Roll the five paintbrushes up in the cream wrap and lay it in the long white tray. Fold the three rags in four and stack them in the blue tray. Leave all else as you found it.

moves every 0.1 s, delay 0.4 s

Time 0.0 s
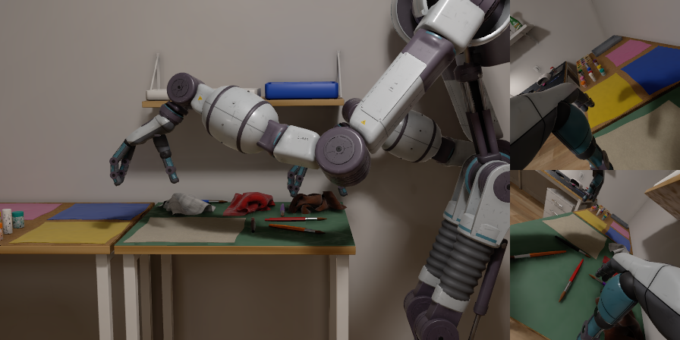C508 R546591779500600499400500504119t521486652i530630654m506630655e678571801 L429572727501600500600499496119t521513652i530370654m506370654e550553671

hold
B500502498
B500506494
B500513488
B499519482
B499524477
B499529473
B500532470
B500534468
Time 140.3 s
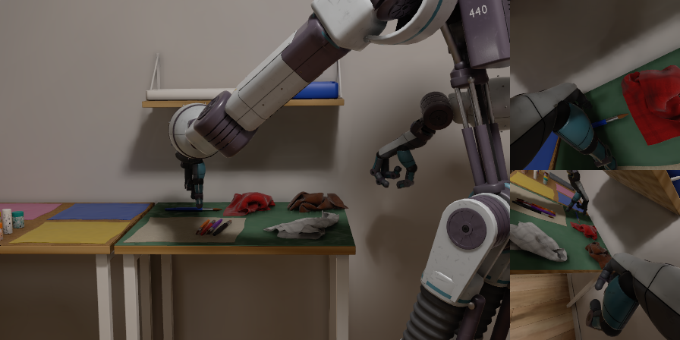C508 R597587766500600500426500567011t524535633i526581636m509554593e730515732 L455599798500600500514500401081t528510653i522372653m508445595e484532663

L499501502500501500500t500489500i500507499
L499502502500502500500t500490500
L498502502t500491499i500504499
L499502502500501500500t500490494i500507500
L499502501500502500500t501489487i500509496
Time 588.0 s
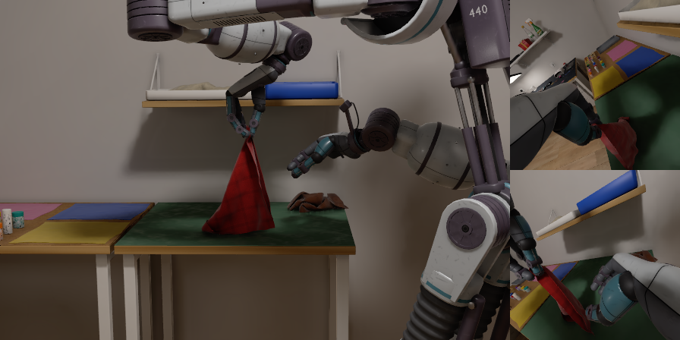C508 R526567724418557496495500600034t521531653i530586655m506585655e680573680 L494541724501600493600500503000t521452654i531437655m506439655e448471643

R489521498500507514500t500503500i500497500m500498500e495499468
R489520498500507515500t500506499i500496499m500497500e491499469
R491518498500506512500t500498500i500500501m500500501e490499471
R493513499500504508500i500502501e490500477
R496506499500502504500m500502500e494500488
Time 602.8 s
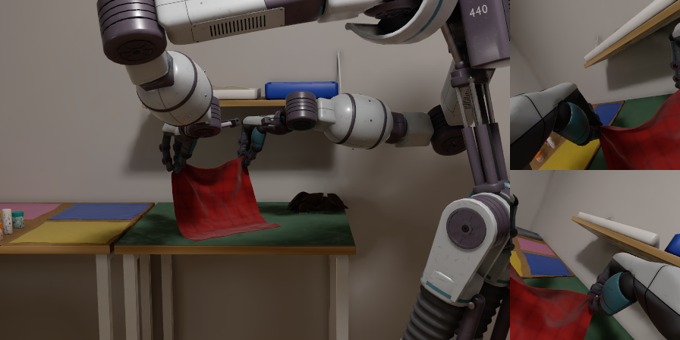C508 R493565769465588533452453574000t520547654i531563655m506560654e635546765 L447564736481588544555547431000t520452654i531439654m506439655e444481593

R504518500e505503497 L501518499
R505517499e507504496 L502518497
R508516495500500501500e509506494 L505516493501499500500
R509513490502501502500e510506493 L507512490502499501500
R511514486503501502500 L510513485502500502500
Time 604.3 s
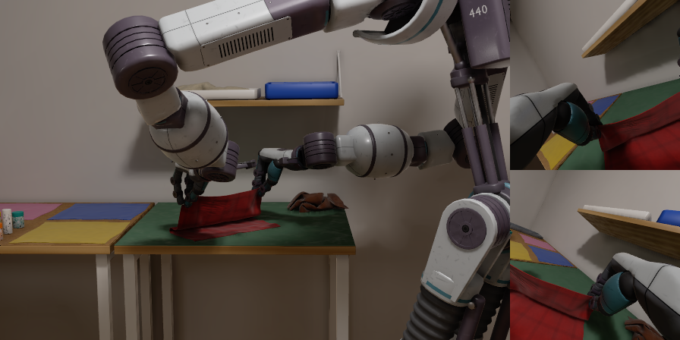C508 R503586758461583539456445572000t520547654i531562655m506559654e647554755 L455586724475583550554554435000t520452654i531439654m506439655e448497586

R507519489505501503500e503506491 L508519490505499504500
R507517491505501503500 L506517491504499504500
R507517491504500503500 L507517491504500503500e505512502
R505512494503500502500 L505513493503500502500
R503510496502500501500 L504509495502500501500
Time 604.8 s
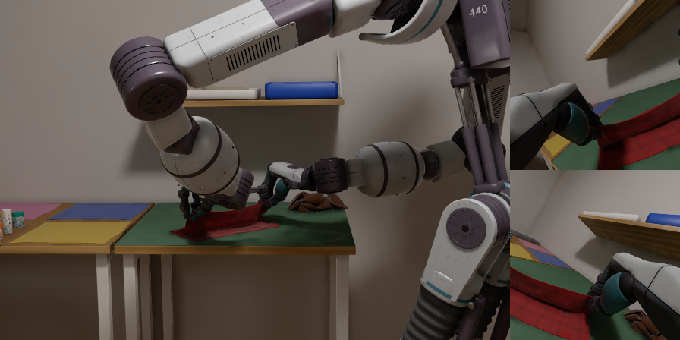C508 R507594752456576548461436566000t520547654i531562655m506559654e651559749 L460594718469576557550564442000t520453654i531439654m506439655e452506583

R502506497 L501505498
hold
hold
hold
L501500500i498512495m500506497
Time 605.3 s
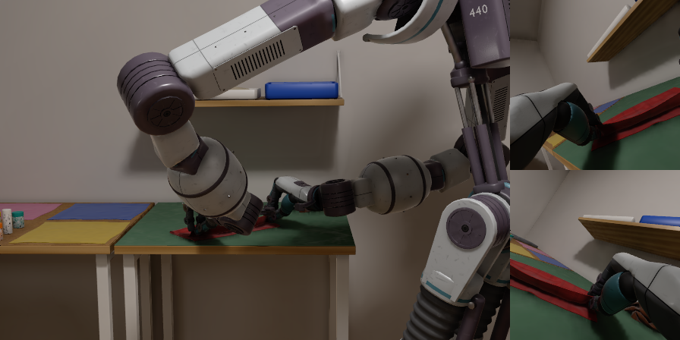C508 R510601749453570553465430562000t520547654i531562655m506559654e652561744 L462601714465570562547570447000t520453654i531439654m506439655e455512584

R500499500t503513495i499494497m500501499 Lt503487495i499505498m500501498
R501499499t502500498i499508501m499512500 L500499499t502500498i499491501m500490500
R501498499t501491500i499516501m500519502 L500498498t502509499i500483501m501485500
R501498499t501488500i499516500m500517501 L501498498t503511500i500482500m501487500
R501498499i500512499 Lt501511501m500489500
R501499499499501500500t500495500i500504499 L501499499i500495499
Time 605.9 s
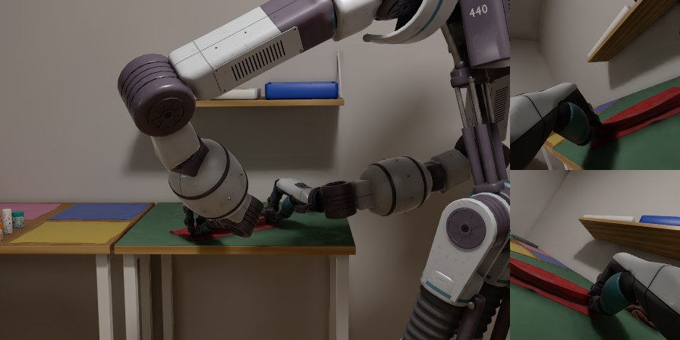C508 R510601748453570553465429561000t520547654i530563655m506560654e652561744 L463601714465570562547570447000t519453654i530439654m505439655e455512584

Lt500501500i500499500m500497500
R500500499500500500500
L500500500499500500500
hold
Rt500501500
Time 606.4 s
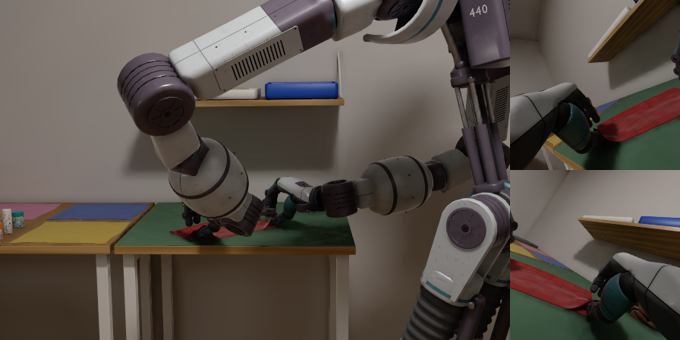C508 R511601748453570553465430562022t521537653i530580655m506579654e653561744 L463601713465570562547570447022t521463653i530420654m506421654e455512583

hold
R501499499t500498500i500502500m500502500 L500500498t500502500i500498500m500498500
R505499495t500494500i500505500m500506500 L502500493t500506500i500495500m500495500
R510499490t500491500i500509500m500509500 L505499486t500509500i500491500m500491500
R516497486t500491500i500509500m500509500e511499499 L509496481t500511500i500490500m500489500
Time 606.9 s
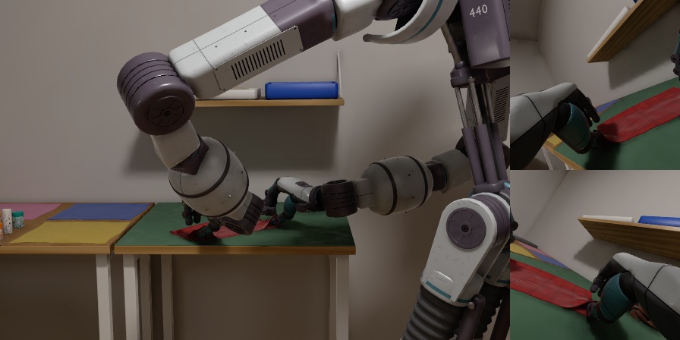C508 R511601747453570553465430562023t521536653i530579655m506579654e653561744 L463600713465571561547570446022t522463653i530421655m506420654e455512583

R520493487499499499500 L510493480499500500500i500492500
R522485493495499497500 L508486483495500497500e497483484
R521479500490499495500 L506480488491501493500e494473483
R518476504488499494500 L505476493489502492500e493470483
R516477503488498493500 L506476496489502492500e494471486
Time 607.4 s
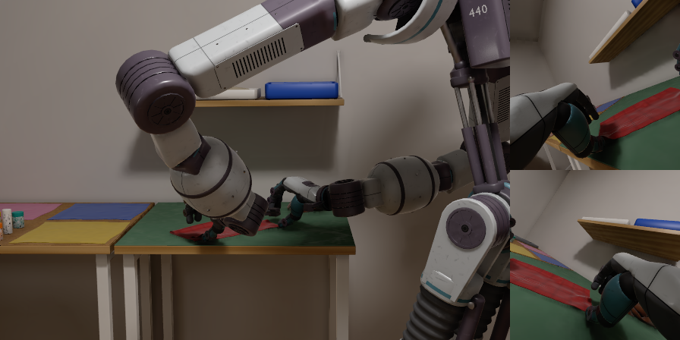C508 R516599742453571553465430562041t521528653i530589655m506589654e656561743 L466599706465571561547570446042t521473653i530411655m506410654e455511578

R512481502490499495500 L505479499490505494500e495474489
R508483503493500498500 L504481502491509497500e495474492
R508488504495500498500 L505487503491511498500
R507487506496500499500 L504485506491512499500
R507488508496500499500 L504486508491512499500
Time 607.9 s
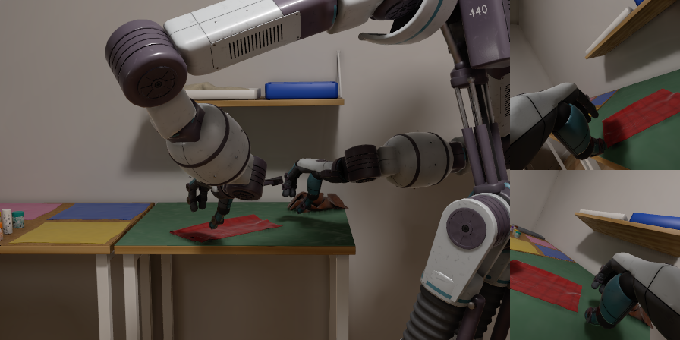C508 R527588742459583537457446573044t521526653i530590655m506590654e666554749 L469589701475584549553554434047t521476653i530408655m506408654e453498570

R506489510495500499500 L504487510491511498500
R505489511495500499500 L504488512491511498500
R505490512496501499500e505487512 L503488514492511498500
R505491513496501499500e506486512 L503490516492511499500
R504492515495500499500e507486512 L504491519491512499500
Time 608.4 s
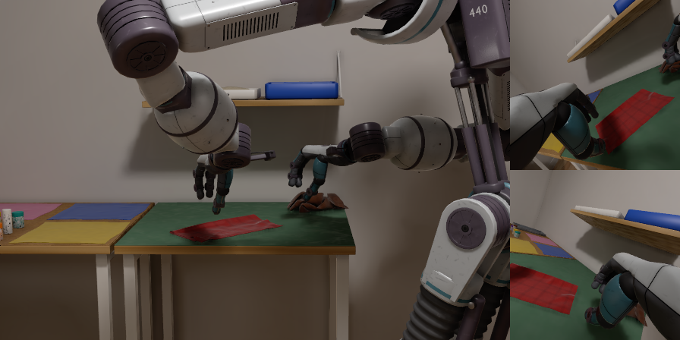C508 R531582744461587529456455577044t521526653i530590655m506590654e670549754 L472581703486592537538540417047t521476653i530408655m506408654e450486568

R503493516495500499500e507486511 L504492522491512498500
R503494517495500499500e507486511 L503493524491511498500
R502495517496500499500e507486510 L502493526491510499500e492470545
R503498516496500499500e506487509 L502497525491510499500e494476544
R501497514497500500500 L502497522494508499500e497482536
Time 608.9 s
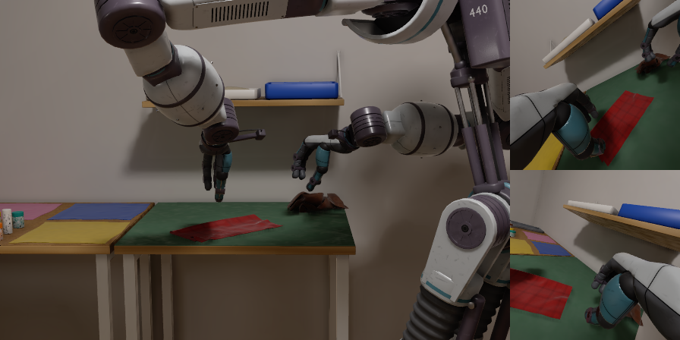C508 R534577751463590521455463581044t521526653i530590655m506590654e674542760 L475576711495597524519525405047t521476653i530408655m506408654e445473579

R501499510498500500500 L501498516496505500500e499488527
R500499505 L501499508497503500500e499494514
R500499501499500500500 Le500498505
hold
hold
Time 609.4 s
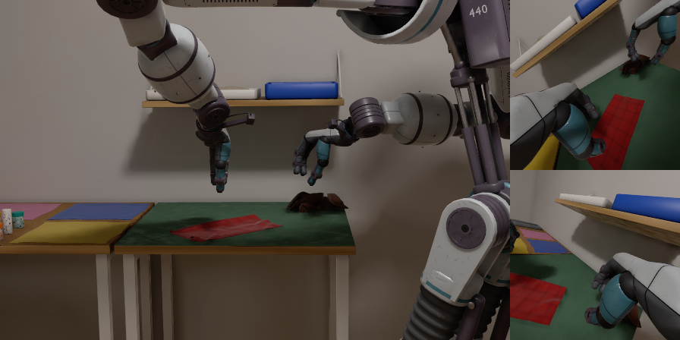C508 R535575759464592515455469584044t521526653i530590655m506590654e677535765 L476574723499599511503511401047t521476653i530408655m506408654e442459601

hold
Le500508495
L500500501e500515490
Le500519488
Le501519487
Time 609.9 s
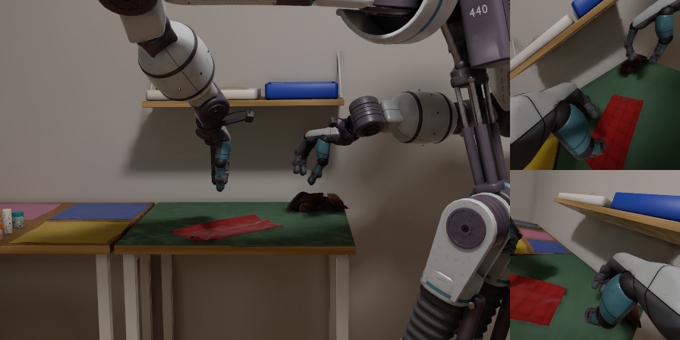C508 R535575760464592513455470584044t521526653i530590655m506590654e678534766 L477574724499600509501509400047t521476653i530408655m506408654e442458605

Le501519487
Le502519487
Le502521488
Le503519487
R500501500 L500501500e503520488
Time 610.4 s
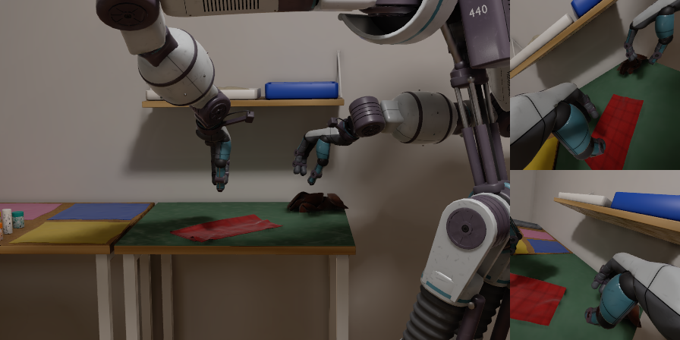C508 R535575760464592514455470584044t521526653i530590655m506590654e678534766 L477574724499600509501509400047t521476653i530408655m506408654e442465600

L499499500e504520488
Le504521489
Le504520490
L500500500501500500500e505521490
Le506522490
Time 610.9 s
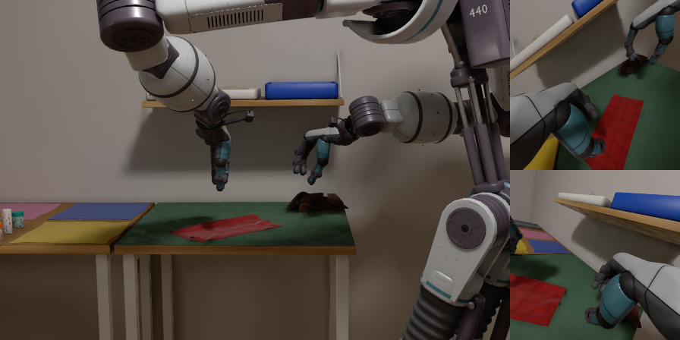C508 R535575760464592513455470584044t521526653i530590655m506590654e678534766 L477574724499600508501508400047t521476653i530408655m506408654e443475594

Le506521492
L500501500e506520493
Le507520493
Le507521493
Le507521493
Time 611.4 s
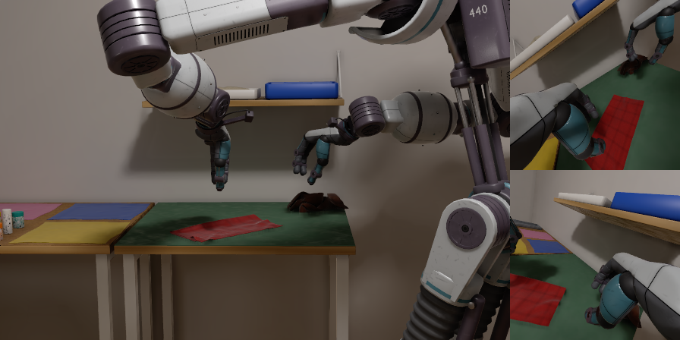C508 R535575760464592513455470584044t521526653i530590655m506590654e678534766 L477574724500600509501509400047t521476653i530408655m506408654e445486588

Le508522494
Le509521494
L500500500e509521495
Le510521495
Le510522496
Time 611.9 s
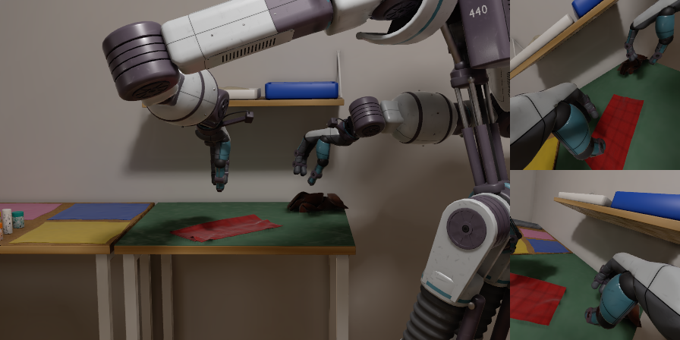C508 R535575760464592513455470584044t521526653i530590655m506590654e678534766 L477574724500600509501509400047t521476653i530408655m506408654e449497585

Le511522496
Le511521497
L500500503500502501500
L500503505499505501500
L500505507499509501500
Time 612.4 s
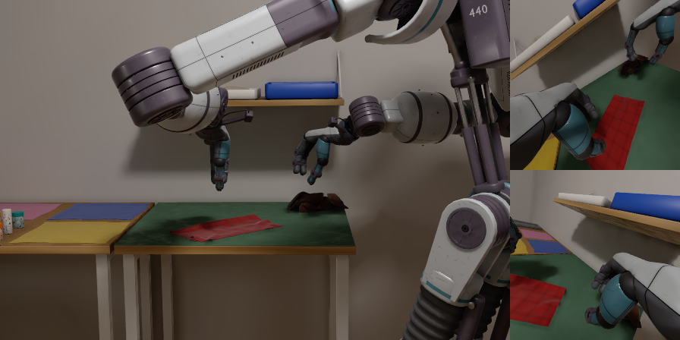C508 R535575760464592513455470584044t521526653i530590655m506590654e678534766 L477574724500600509501509400047t521476653i530408655m506408654e454509582

L501507509498511500500
L502508510498512500500
L501509511498513500500
L501510510498514500500
L501510510498514501500
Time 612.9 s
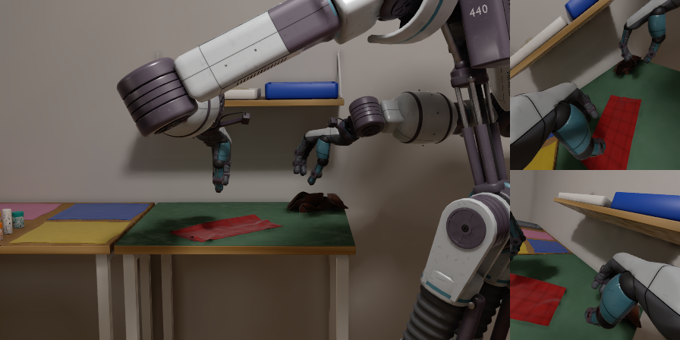C508 R535575760464592514455470584044t521526653i530590655m506590654e678534766 L477575727500600508491508401047t521476653i530408655m506408654e456513583

L501511509498513501500
L502511509498513500500
L501512508498513500500
L501513508498514500500
L501514508498514500500
